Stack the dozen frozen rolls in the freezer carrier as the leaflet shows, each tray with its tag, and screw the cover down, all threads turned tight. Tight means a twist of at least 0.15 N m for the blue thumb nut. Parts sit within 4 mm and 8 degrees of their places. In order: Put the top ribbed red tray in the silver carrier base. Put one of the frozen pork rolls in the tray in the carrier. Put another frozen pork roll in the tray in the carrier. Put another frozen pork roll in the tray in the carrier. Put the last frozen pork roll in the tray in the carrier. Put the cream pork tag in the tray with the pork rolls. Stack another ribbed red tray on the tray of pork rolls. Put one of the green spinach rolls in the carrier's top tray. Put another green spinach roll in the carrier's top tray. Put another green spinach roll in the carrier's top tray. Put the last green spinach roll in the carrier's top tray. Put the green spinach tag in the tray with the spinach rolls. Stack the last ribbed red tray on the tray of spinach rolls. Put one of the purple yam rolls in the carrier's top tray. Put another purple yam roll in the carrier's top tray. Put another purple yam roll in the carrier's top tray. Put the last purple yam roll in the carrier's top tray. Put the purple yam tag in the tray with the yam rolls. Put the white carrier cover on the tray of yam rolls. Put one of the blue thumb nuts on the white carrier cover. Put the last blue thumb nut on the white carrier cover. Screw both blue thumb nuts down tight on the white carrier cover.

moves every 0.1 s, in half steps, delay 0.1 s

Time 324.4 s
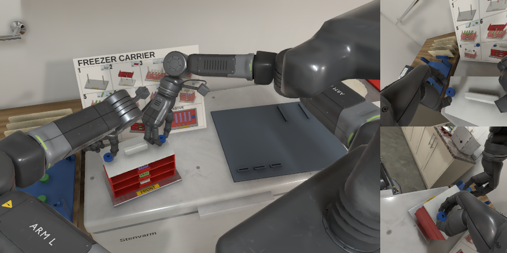C544 R479661407500600500437500422019t515528624i524562626m505563625r490543556l478542551e564602405 L443654389500600500588500452032t515477625i523430626m506430626r490460566l478461560e429586309

hold
L501510497
L499524498
L499532498
L500530500
L502520499
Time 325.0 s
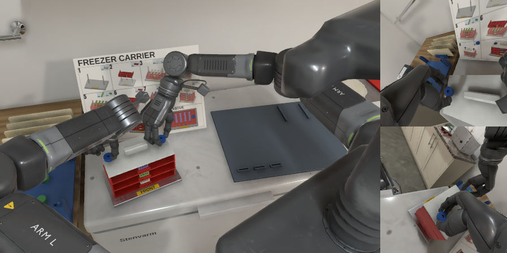C544 R479661407500600500437500422019t515528624i524562626m505563625r490543556l478542551e564602405 L443658389500600500588500452032t515477625i523430626m506430626r490460566l478461560e429588309

hold
hold
Lt500498500i500503500m500502500
Lt500494500i500507500m500506500
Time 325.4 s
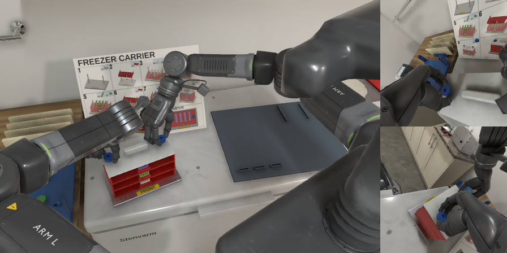C544 R480661407500600500437500422019t515528624i524562626m505563625r490543556l478542551e564602405 L443661389500600500588500452032t515477625i523430626m506430626r490460566l478461560e429590310

hold
Lt500499500i500507500m500506500
Li500507500m500506500
Li500502499m500506499
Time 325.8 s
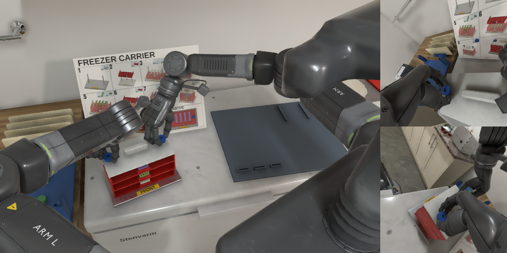C544 R480661407500600500437500422019t515528624i524562626m505563625r490543556l478542551e564602405 L443661389500600500588500452024t515475625i524437626m506436626r490460566l478461560e429590310

Lm500506500
Lt500492499i500506499m500502499
Lt501487497i499509498m500504498r500500497l501500498
Lt501484496i499510498m500505497
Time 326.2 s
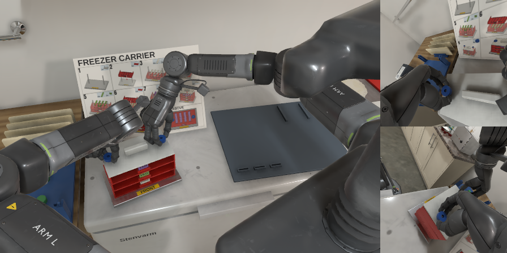C544 R480661407500600500437500422019t515528624i524562626m505563625r490543556l478542551e564602405 L443661389500600500588500452022t515475625i524439626m506439626r490460566l478461560e429590310

Lm500506497l501500497
Lr500500497l501500497
hold
Li498509497r500500497l500500498
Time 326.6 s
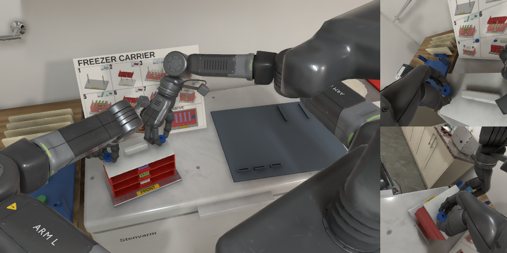C544 R480661407500600500437500422019t515528624i524562626m505563625r490543556l478542551e564602405 L443661389500600500588500452020t515474625i525440626m506439626r490460562l479460556e429590310

Lr500500497l500500498
Lt501485496m500507497l500500498
R502498499500516500500t500517496i499490497m501493498 L502498499500516500500r500499497l500499498
R500498500500556500500 L502498499500556500500l500499498e478496460
R499498498500588500500 L503496498500588500500t501484496i498509497m499507497
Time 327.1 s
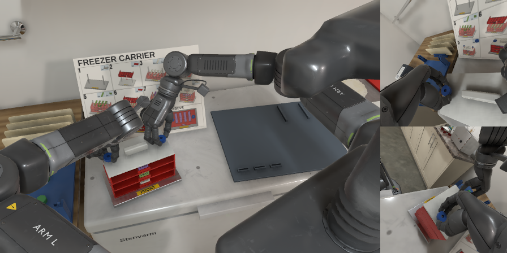C544 R479661407500600500435500424019t515528624i524562626m506563625r490543556l478542551e565602405 L443661389500600500586500450020t515474624i524440626m507439625r491460559l479460553e429590309

R500498500501594502500m499493497e558444514 L503496498500594500500t501483496i498510497r499499498l500499498
R500498500501584502500 L503498498500586500500t501482495i498511496m499508496
R500498500501574502500t503518495 L503498498502576499500i498512496m500509496r499499499e485488460
R500498500498562501500 L502498496502564499500r500498499
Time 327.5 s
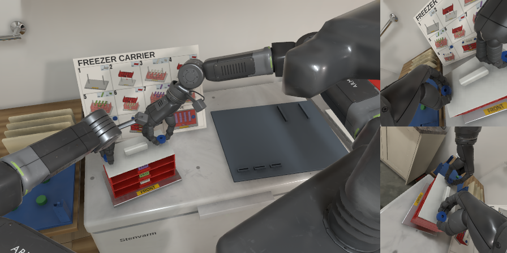C544 R479661407500600500404500472019t514528624i525562625m506563625r490543556l478542551e576592408 L443661389500600499544499410020t516473624i524439626m506439626r490459556l478459551e423589298

R500498500498554501500e471408474 L502496496500552500500
R500498500500550500500 L502498496500548500500
R502498499502548499500e447410456 L502498496500548500500
R503498501502548499500e462446468 L502496496502548499500
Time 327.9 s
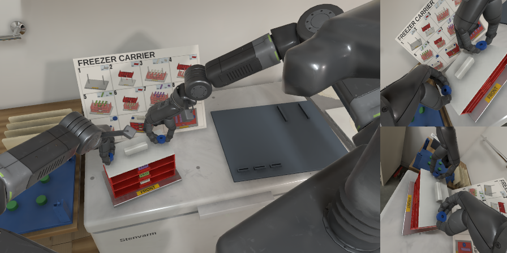C544 R479661407500600499401500511019t515528625i525561625m506563625r490543556l478542551e572574403 L443661389500600500507500400019t516473624i525439626m507438626r490457556l478459551e422588294

R503498501500552500500e481482486 L502496496500552500500
R503498501500554500500e497518507 L502498496500554500500e494544499
R503498501501556502500e504538517 L502496496500554500500e496562501
R503498501501562502500e498550518 L502496496499562498500e501578512
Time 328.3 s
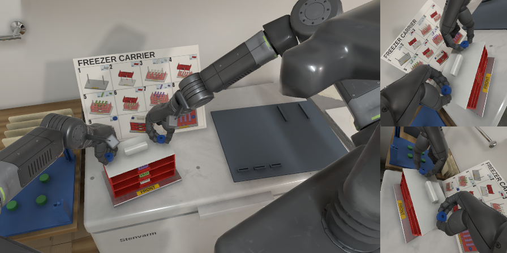C544 R479661407500600499410500544019t514528625i525561626m506563625r490543556l478542551e567569400 L443661390500600500472500404019t516473624i525439626m507438626r490457556l478459551e421593293

R503498501500578500500e476544507 L501496494497578499500e513580530
R503498501500594500500e452536493 L501498494498594501500
R502498499502606499500e438556491 L501498494500606500500
R504498499502602499500 L501496494500602500500
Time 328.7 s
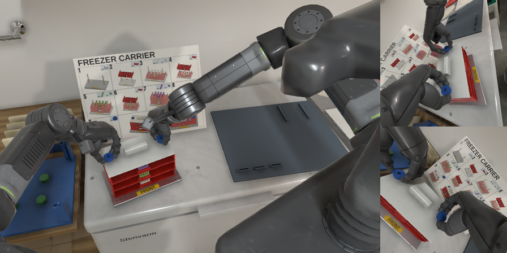C544 R479661407499600499443500582019t515528625i525561626m506563625r490543556l478542551e564577401 L443661389500600500429500429019t516473624i525439626m507438626r490457556l478459551e423606298

R504498499500566500500 L499496496499568498500
R504498499500528500500t503518495
hold
hold
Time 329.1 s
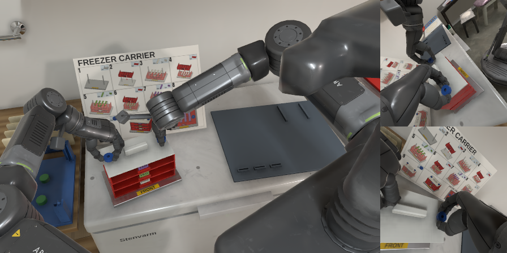C544 R479661407499600500487500599019t515528625i525561626m506563625r490543556l478542551e555584399 L444661389501600501405501470019t516472624i525439626m507438626r490457556l478459551e429608309

L499496496498502501500t502485496
R502498499501500497500t501509498i499496499m500497499 L499496496498504501500t501493498i499506498m499505498
R502498499502496499500t500499500i500501500m500501500 L501496497498498501500t500501500i500499500m500499500
R502498499500458500500 L499498498498458501500
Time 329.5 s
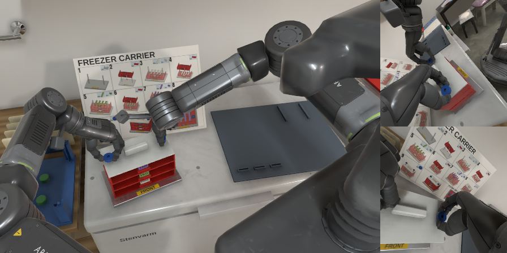C544 R479661407500600500488500599019t515528625i525562626m506563625r490543556l478542551e555584399 L444661389501600500404501471020t515473624i525439626m507438626r490457556l478459551e429608310

R502498499500416500500t500499500i500502500m500502500 L499498498498416501500t500501500i500498500m501498500
R503498498500398500500t500499500i500502500m500502500 L501496497500398500500t500502500i500498500m500498500e457484414
R504498499500398500500t499497500i500503500m500504500 L502498499500398500500t500504500i499498500m500498500e466460427
R502498499498406501500i500503500 L500498500500406500500t500503500i499493499m499496499r500501502l501502502
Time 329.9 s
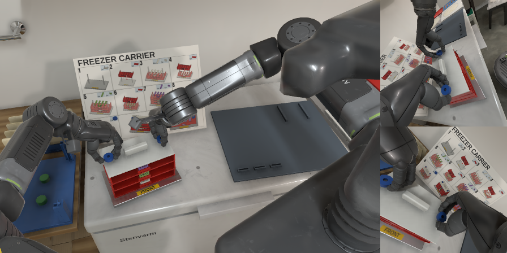C544 R479661407500600500448500585024t515526625i525564626m506565625r490543556l478542551e565583403 L443661389500600500425500433025t515474624i525435627m507434626r490457556l478459551e424608299

R502500499498414501500t500498500e545492510 L502498499500416500500t500501500r500502506l500502505
R502498499498422501500t500500499i499503499r500500503l500500503 L504496499502424499500t500498500i499497499m500498499r500502504
R502496499499426503500r500498506l501498505 L504496499502428499500t500498500r500501507e497484492
R502496499499432503500t500501500i499501500r500499504l500499503 L503498498500432500500i500502500m500501500r500501505l500499503e500512500
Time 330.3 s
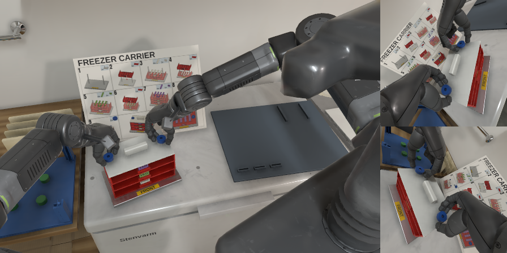C544 R479661407501600500409501541029t515524625i525567626m506569625r490543557l478542552e574582406 L443661389500600500475499403032t515476624i524429626m506430625r490459560l478461555e420599291

R501498497499436503500r500498506l501498505 L503498498500434500500l500499503e501534502
R500496500501436502500r500498504e516574513 L503496501500434500500i500501500r500500502e506544513
R502498499501430502500e512604511 L501498502500430500500r500500501
R504498499500422500500r500500502e494616502 L501498502500422500500l501501501
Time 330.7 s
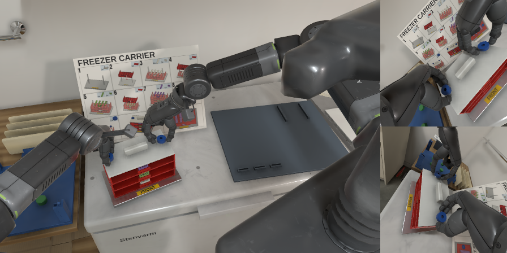C544 R479661407500600500400500497029t515524625i524569626m506569625r490540564l479539558e578590408 L443661389501600500521500402029t515475624i524431626m506431625r490460565l478460558e420603291

R503498498500414500500l500500501e466604489 L502498499501416502500l501501501e522516550
R503498498500402500500 L502498499498404501500
R502500499501396502500t500503500i500497500m500499501 L501500497498398501500t500499500i500502500m500502500
R501498497499424503500t500506500i500494500m500496501 L501498497498424501500t500495500i500506500m500505500
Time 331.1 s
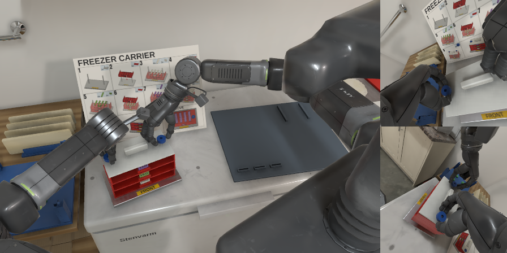C544 R480661407501600500417500444029t515525625i524568626m506568625r490540566l478539559e573609407 L443661389501600500570500429029t515475624i524431626m506431625r490460566l479461559e424607300

R499496496500468500500i500494500 L502498499498468501500t500498500m500505500
R501496497502498499500t500501500i500494500m500494500 L502498499498498501500t501500500i500506500m500505500
R501496497502510499500i500499499m500494499 L502498499498510501500i500506500m500505500
R502498499502540499500m500494499 L502498499500540500500i500506500m500505500e482490469
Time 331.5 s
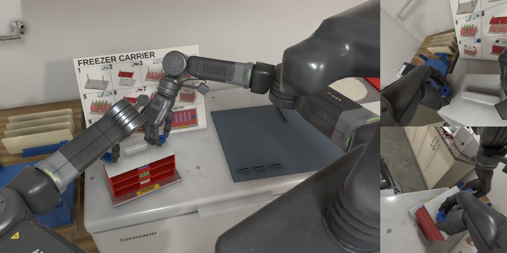C544 R479661407500600499439499420022t515527625i524564626m506565626r490540566l478539559e564611404 L443661389500600500589500454024t514475625i524437626m506436625r490460566l479461559e428609308

R501498502502578499500t500509498i499496499m500498499 L502498499500578500500i500501500m500503500
R504498502501598502500t501516496i499493499m500496498r500500497l501500498e584472525 L503498498500598500500t501492499i499503499m500502499
R503498501499594503500t502521494i499490497m500493496 L505498497500594500500t500484497i499506498m500503498r500500497l500500498
R503496501499586503500i499489497m500491496r500500497l501500497e541448511 L506498498502588499500t501480495i498511496m500506497e481492453
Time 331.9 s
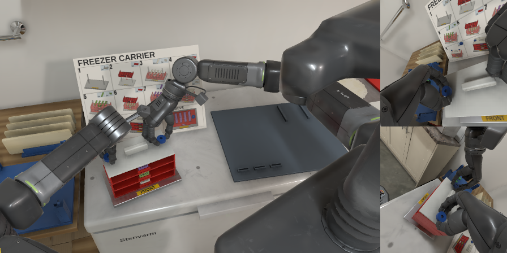C544 R479661407501600500412501453021t515527625i524563626m506563626r490540565l478539559e575609407 L443661389500600499562500422022t515475625i524438626m506440626r490460566l479461559e423607299

R503498501500582500500r500500497l501500497 L504498499502582499500t501483495m499507496l501500497e487484466
R502496499500578500500e514472503 L503498498502578499500t502483495i498514495m499510496r500500497
R502498499500578500500r500500497l500500498e504516499 L503498498502576499500l501499498
R503498501498580501500r500501497l500500498 L503498498500578500500m500509497r500500497l500500498
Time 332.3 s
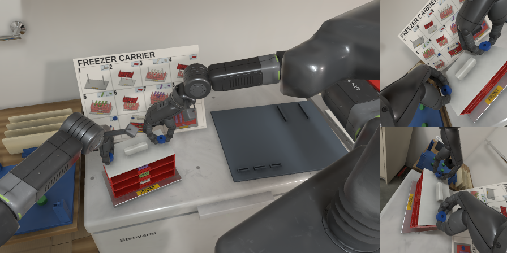C544 R479661407500600500400500507019t514528625i525562626m507563625r490540561l479539556e581600409 L443661389500600500510500401019t514472624i524438626m506439625r490460563l479461556e420605291

R504496499500582500500 L503498498500580500500t502483495r500500497l500500498
R504496499500584500500t504519494r500501497l500501498 L502498496499584498500
R502498499500588500500 L502496496499588498500r500499497l500499498e518546538
R502498499500592500500 L502498496500594500500
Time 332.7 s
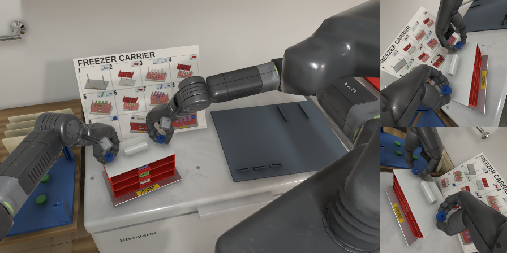C544 R479661407500600500419500559019t515529624i525562626m507563626r490541558l479540553e577603408 L443661390500600500457500410018t514472624i525438626m506440626r491460559l479460554e421607292

R503496498502602499500t503516496i497491497m499493497r500501499l500501498 L501498494500602500500
R502496499502604499500t502514496i498492497m499494497l500501499 L501498494500604500500t502486497i497511497m500507497l500500499
R502498499502576499500t500505499i499497499m500498499e432506473 L501498494499576498500t501495499i499504499m500503499
Rt499500500i501500500m501501500r500499501l500499501 L501498497t500501500i500499500m500499500r500500501l500500501
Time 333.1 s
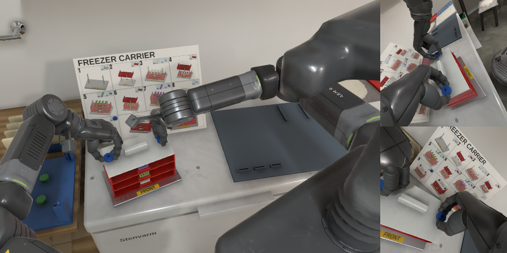C544 R480661407499600500473500596019t516528625i524562626m506563625r490542557l478541551e563606404 L444661390500600501410500456018t514472624i525438626m506439626r491459557l479459552e427613305

R502496499500472500500t501499500i501502500m501501500l500499501 L501498497498472501500t500501500l500500501
R501498497499422498500t501499500i500502500m500502500 L499498496498422501500t500502500i500499500m500499500
R503498498500396500500t501498500i500503500m500502500e582488529 L499498496498396501500t500502500i500498500m500498500
R503498498500396500500t500497499i500506500m500505500l501500501 L502498499500396500500t500505500i500495499m500495499l500500501
